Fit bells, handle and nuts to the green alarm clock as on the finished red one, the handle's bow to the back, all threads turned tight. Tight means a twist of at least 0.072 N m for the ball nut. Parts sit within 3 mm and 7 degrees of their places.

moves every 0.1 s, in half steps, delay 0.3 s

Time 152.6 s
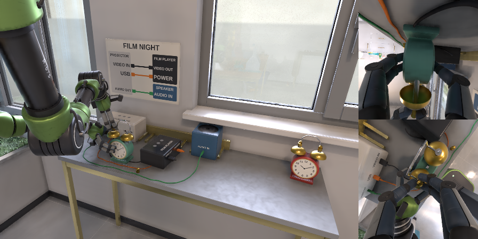C523 R430607482524597507524501403002t500490644i512508646m488510647e429565376 L434629480584542465539500592044t500530645i512470646m488470646e343570414

R497500497t500499500i500501500m500501500
R499500496499466499500t500498500i500502500m500502500
R499500493499424499500t500497500i500503500m500503500
R500500492499388499500t500497500m500503500
R502500493500374500500
R503500494501372501500i500501499
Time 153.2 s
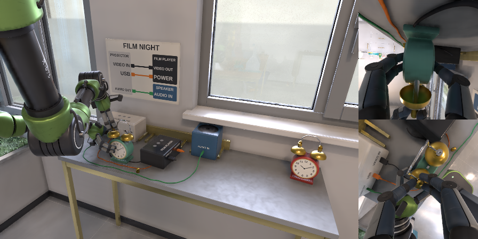C523 R430607482524597508532500405007t500488645i512510647m488512647e429565376 L434629480584542465539500592044t500530645i512470646m488470646e343570414

R503498497503374503500t500501501i500499500m500497500
R501498499503406503500t500504501i500499500m500495500
R501498499501446501500i500499500m500495500
Rt500506500m500499500
R500498500497498500500t500506499
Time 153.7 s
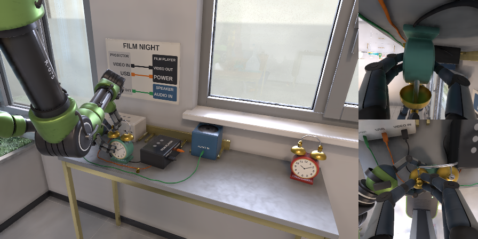C523 R430607481509596525595500467010t500486645i512513647m488513647e433565375 L434629480584542465539500592044t500530645i512470646m488470646e343570415

R500500500497534500500t500504498i500496499m500495498
R500500503499576501500t500506497i500493498m500492497
R499500501500610500500t500507496i500493497m500491496
R497498503501626499500t500508496m500492497
R499498504501628499500t500509496i500495498
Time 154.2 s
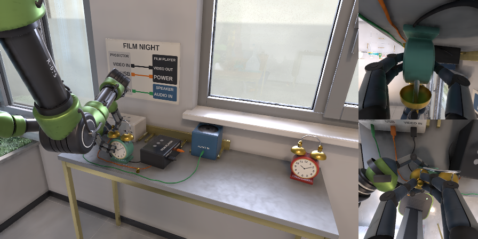C523 R430607481507597525596500472005t500490646i512512647m488512647e435564378 L434629480584541465539500592044t500530645i512470646m488470646e343570414

R499498504503626500500t500508497m500494499
R499498504503594500500t500503499i500498500m500498500
Rt500499500i500501500m500501500
R500498497501486499500t500498500i500501499m500502499
R502500493501428499500t500496500i500502499m500503499
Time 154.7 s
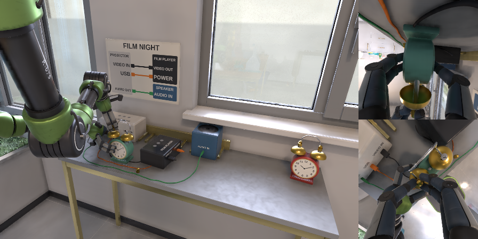C523 R430607482523597509538499407004t500489645i512510646m488510647e430565375 L434629480584541465539500592044t500530645i512470646m488470646e343570414

R503500492501390499500i500502500m500503500
R502498493500374500500i500502500
R501498496500372500500t500498500i500501500m500501500
R503498497501372501500t500503500i500498500m500498500
R501498499501404501500t500505500i500496500m500495500
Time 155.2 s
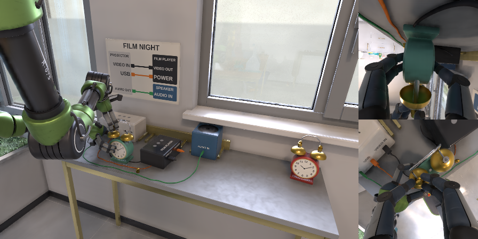C523 R430607481521597516563499422011t500486646i512513646m488514646e430566373 L434629480584542465539500592044t500530645i512470646m488470646e343570414

R501498499t500505500i500496500
R501498499499482501500t500505500i500495500m500500501
R501498499499498501500t500502499i500498499m500498499
R500500500499532501500t500506497i500496498m500494498
R499500501500576500500t500507496i500495497m500493497
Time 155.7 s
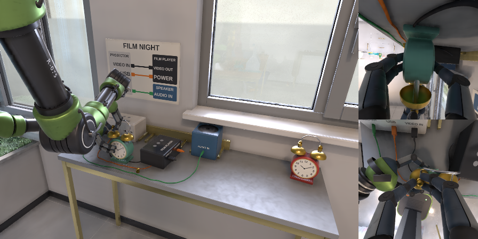C523 R430607481505596526598500481006t500489646i512512647m488512647e435564378 L434629480584542465539500592044t500530645i512470646m488470646e343570414

R497500503500610500500
R497498503500626500500t500508496i500495498m500493497
R497498503501628501500t500509496m500492497
R499498504503626500500t500508497m500493498
R497498503503596500500t500503499i500498499m500498499
